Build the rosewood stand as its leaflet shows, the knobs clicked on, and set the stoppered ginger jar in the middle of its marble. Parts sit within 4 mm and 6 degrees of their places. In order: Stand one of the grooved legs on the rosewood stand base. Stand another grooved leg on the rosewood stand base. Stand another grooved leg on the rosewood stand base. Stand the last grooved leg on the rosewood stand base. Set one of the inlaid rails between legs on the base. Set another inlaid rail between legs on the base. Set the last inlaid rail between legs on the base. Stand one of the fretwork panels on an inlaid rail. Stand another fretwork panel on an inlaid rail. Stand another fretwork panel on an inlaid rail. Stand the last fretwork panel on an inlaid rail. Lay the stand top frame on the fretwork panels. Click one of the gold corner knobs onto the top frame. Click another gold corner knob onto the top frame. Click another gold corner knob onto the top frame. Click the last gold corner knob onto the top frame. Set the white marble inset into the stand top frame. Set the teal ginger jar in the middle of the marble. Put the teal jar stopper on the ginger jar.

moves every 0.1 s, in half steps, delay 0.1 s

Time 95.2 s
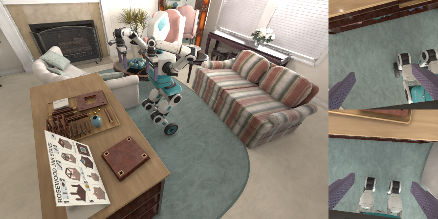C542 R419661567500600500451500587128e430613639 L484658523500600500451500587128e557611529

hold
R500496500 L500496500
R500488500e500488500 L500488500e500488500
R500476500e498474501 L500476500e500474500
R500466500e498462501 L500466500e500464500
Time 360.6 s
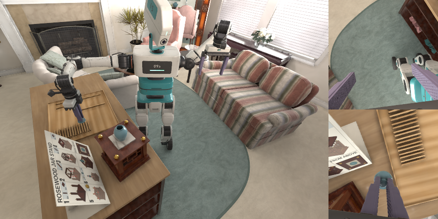C542 R385674413500600500491500600015e362618484 L579615464500600500400500492128e605568532

R583452459500514500500
R583452461500512500500
R583452461499512498500
R582450462499514498500
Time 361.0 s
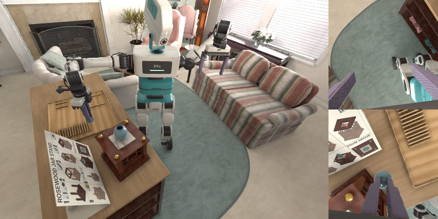C542 R404663405500600500501500600015e371612470 L579615464500600500400500492128e605568532

R582452462500514500500e560462446
R583452461498514501500
R583452461497514499500
R584460458499514498500
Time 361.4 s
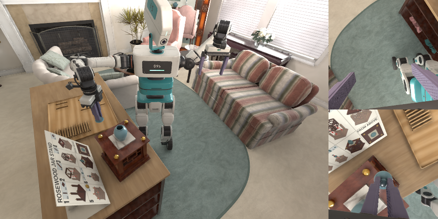C542 R422652396500600500512500599015e385605458 L579615464500600500400500492128e605568532

R586470458500514500500
R583482461498514501500
R575496466498512501500
R558512472499510498500
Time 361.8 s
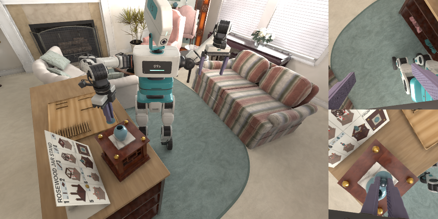C542 R441645387500600500523500597015e403600448 L579615464500600500400500492128e605568532

R541520479499508498500e537502485
R521514489
hold
hold
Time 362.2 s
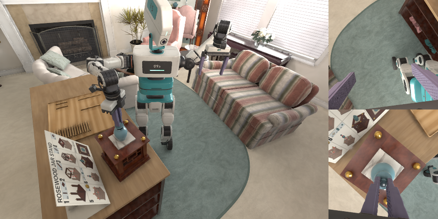C542 R451648383500600501529499596015e412600444 L579615464500600500400500492128e605568532

hold
hold
R500504500
R499508498
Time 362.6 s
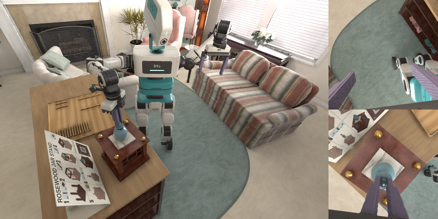C542 R451648383500600500529500596015e412600444 L579615464500600500400500492128e605568532

R499510498498500501500
R499508498
R500508500
R500508500
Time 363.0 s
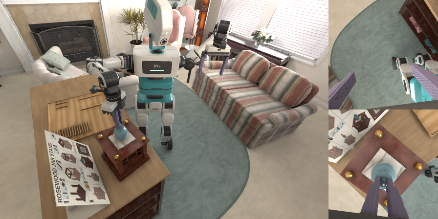C542 R451650383500600499528501596015e411601444 L579615464500600500400500492128e605568532

R500508500
R500508500
R500506500
hold
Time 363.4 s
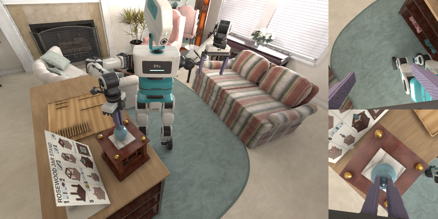C542 R451651383500600499529501596015e411602444 L579615464500600500400500492128e605568532

hold
R500500500
hold
hold
hold
R500500500500500500517
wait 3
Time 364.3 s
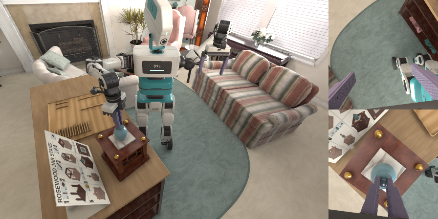C542 R451651383500600499529501596015e411602444 L579615464500600500400500492128e605568532

hold
hold
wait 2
R500468504500500500517
R498436514500500500540
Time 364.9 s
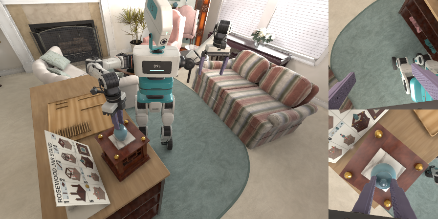C542 R451651383500600500529500596032e411602444 L579615464500600500400500492128e605568532

R494430546500500500540e480458522
R490444575501500502540e450448542
R486454591500500500540e442442553
R488460594502500499540e445442563
